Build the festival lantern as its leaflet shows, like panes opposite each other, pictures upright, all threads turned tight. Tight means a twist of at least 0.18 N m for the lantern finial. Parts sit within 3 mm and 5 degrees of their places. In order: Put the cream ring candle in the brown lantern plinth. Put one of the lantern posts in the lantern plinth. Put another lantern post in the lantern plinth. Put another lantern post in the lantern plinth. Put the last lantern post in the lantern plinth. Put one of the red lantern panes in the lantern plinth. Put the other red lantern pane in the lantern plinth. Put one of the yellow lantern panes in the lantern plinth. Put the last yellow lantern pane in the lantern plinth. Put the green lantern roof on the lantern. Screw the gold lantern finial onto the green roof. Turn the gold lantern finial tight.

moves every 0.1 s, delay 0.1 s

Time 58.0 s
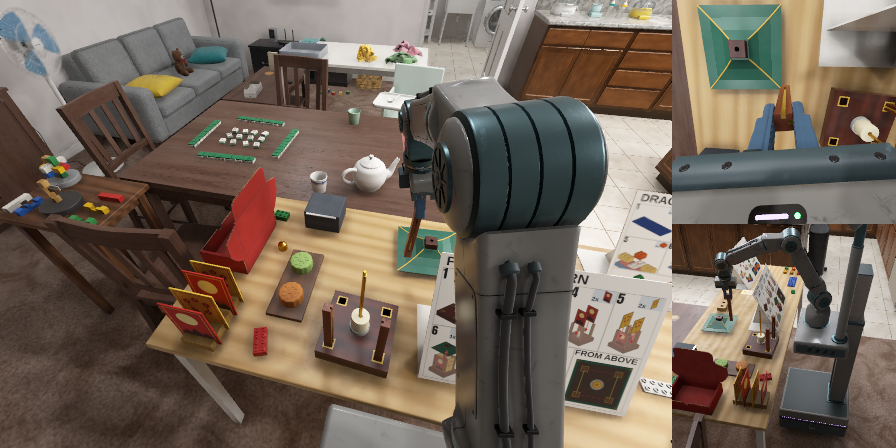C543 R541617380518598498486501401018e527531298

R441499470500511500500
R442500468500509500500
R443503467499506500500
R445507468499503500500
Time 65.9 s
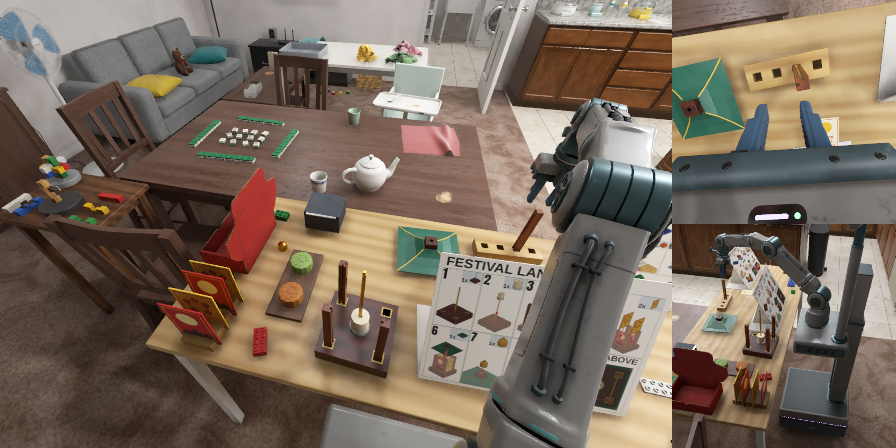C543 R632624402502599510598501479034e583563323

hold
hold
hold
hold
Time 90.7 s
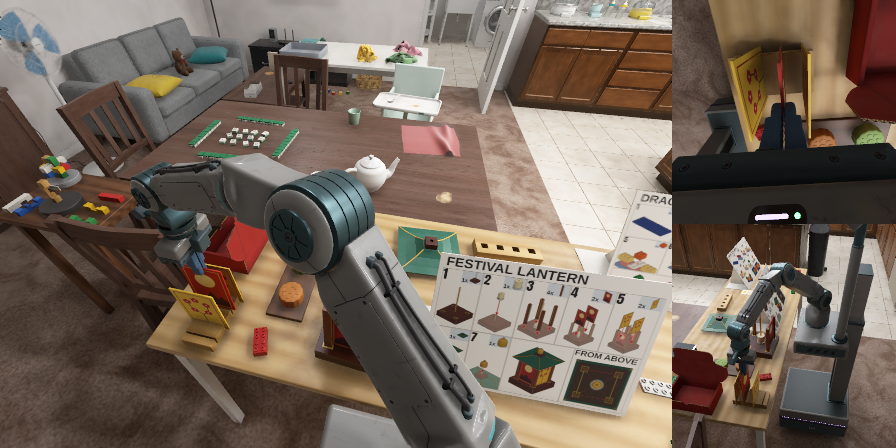C543 R421633356500600500522500598002e494552310

R530448486
R540451487
R547457491
R552464496500501499500
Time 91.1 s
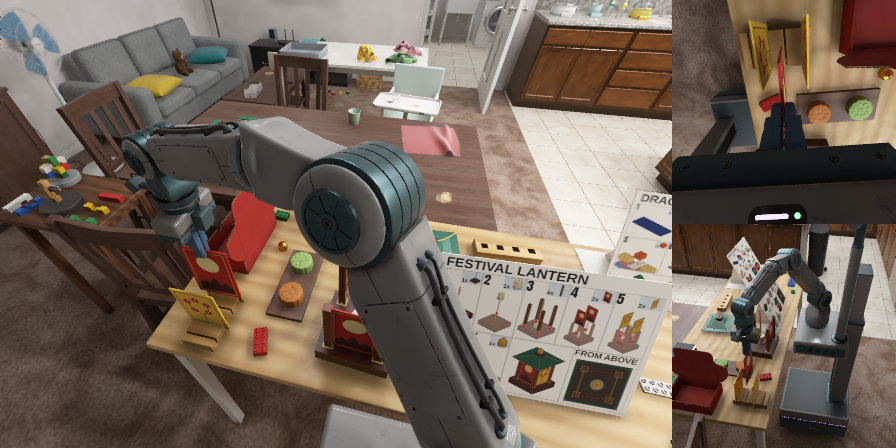C543 R434612351499600501522499598002e508538301

R556468500500502499500
R559473503
R561476506499501500500
R561478506500502500500
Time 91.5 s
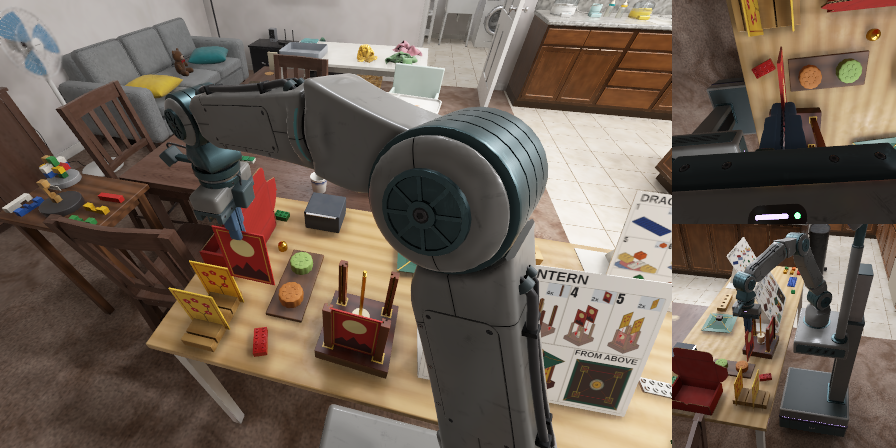C543 R457600351500600501524499597002e523529290

R561477506
R561479506500501499500
R562481506500501499500
R562484504
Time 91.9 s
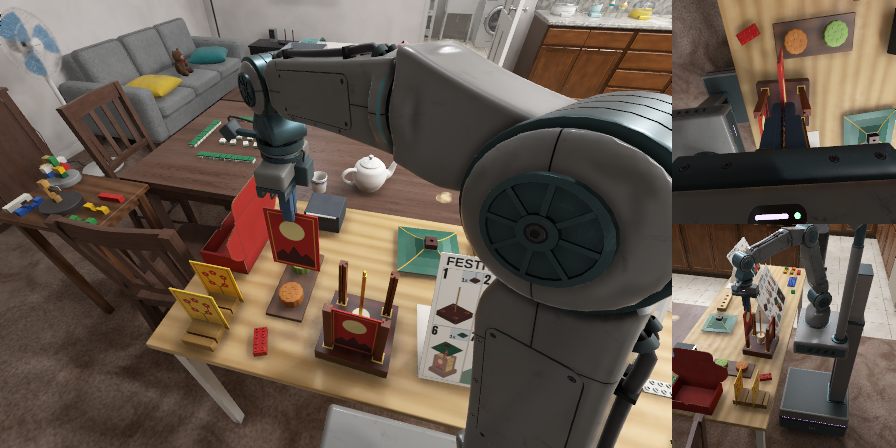C543 R483591354500600501526499597002e532524280

R563487501500501500500
R561493500
R555501499
R536512499500501499500
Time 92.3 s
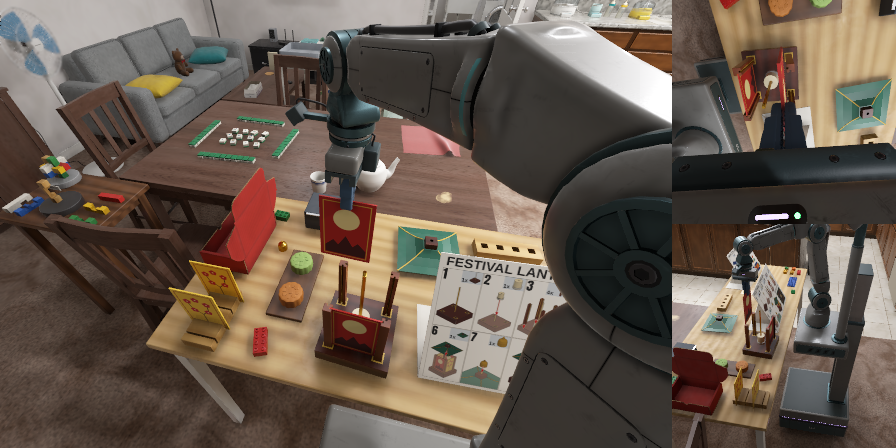C543 R508587354499600501527500596002e538521270

R517519499
R504515500
R501506500
hold
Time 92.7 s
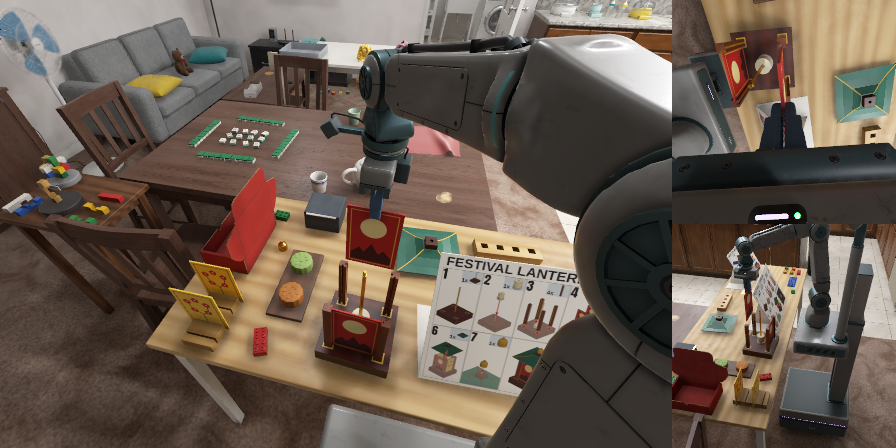C543 R516593353500600501528499596002e538521269

hold
R499504500
R500509500
R500511500
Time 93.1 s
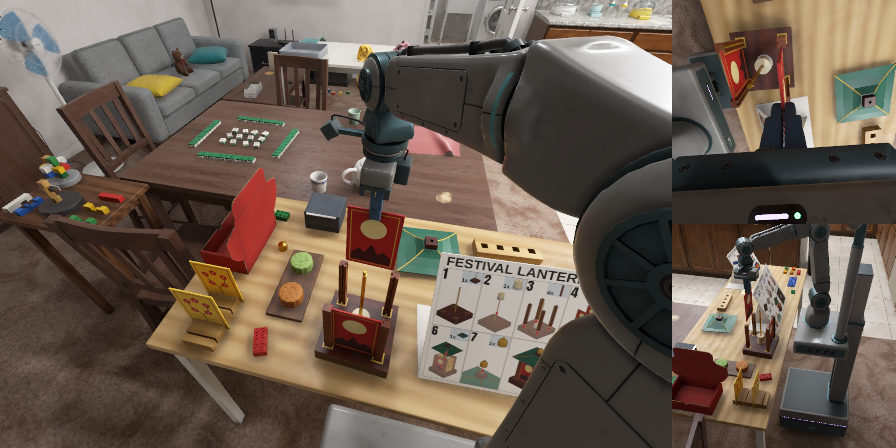C543 R515594353500600501528499596002e538521270

R500509501
R500509500
R500508500
R500505500
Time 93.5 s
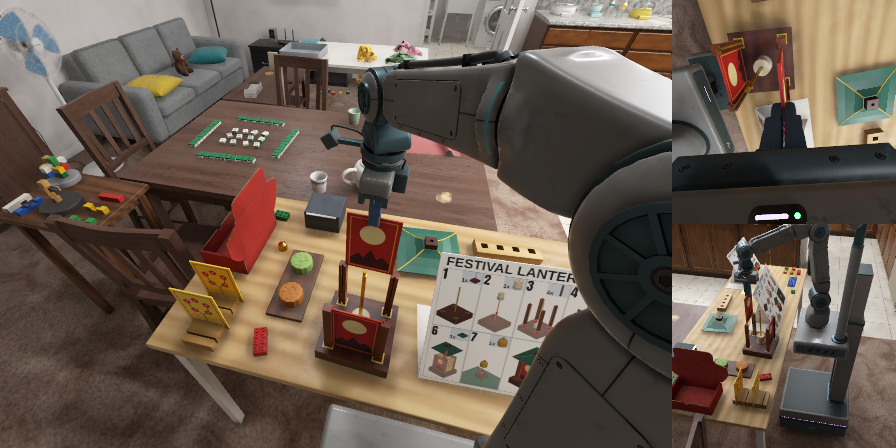C543 R515598353500600500528500596002e538521271

hold
hold
hold
R500511500
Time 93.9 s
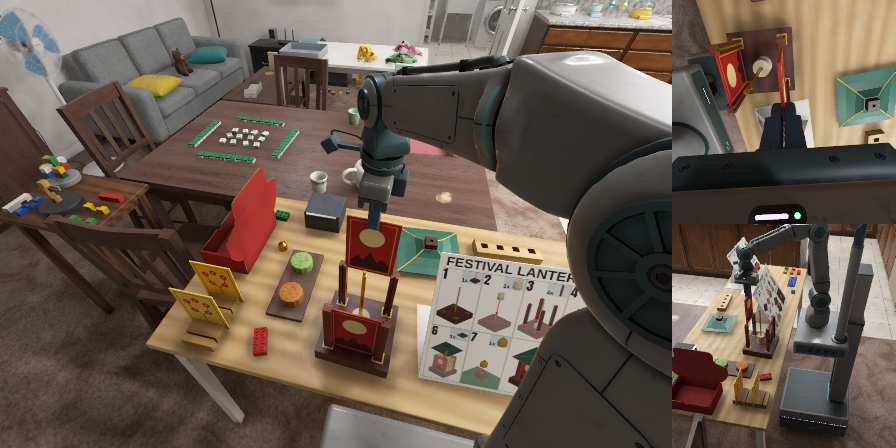C543 R515599354500600501528499596002e538521271

R500523500
R500533500
R500538500
R500540500
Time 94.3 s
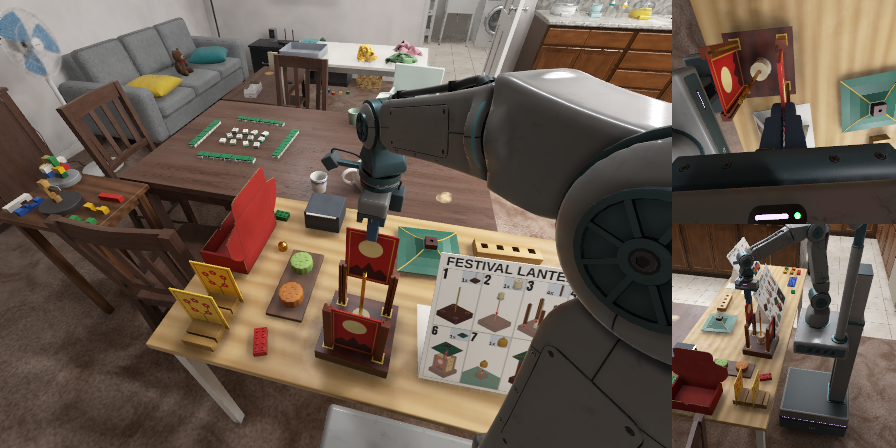C543 R515609353500600500528500596002e538522273

R500540501
R500539500
R500537500
R501530500
